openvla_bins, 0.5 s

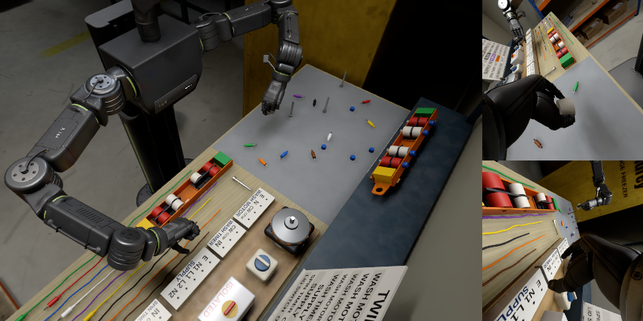R -131 211 816, 46 59 66, 40 -80 44, 31, tips 13 10 105, 13 69 106, 5 37 62, -8 33 55, -18 32 50. L 98 -185 1103, 3 50 87, 51 -75 41, 19, tips 13 -18 104, 13 -60 105, 5 -37 53, -9 -35 47, -18 -35 43. Base. Camera 1748, 1 -61 -79

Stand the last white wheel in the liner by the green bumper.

128 128 128 128 128 128 98 128 128 128 128 128 128 128 128 128 128 128 128 128 128 128 63 190 85 158 99 156 10 128 128 128 128 128 128 128 128 128 128 128 128 128 128 128 128 128 128
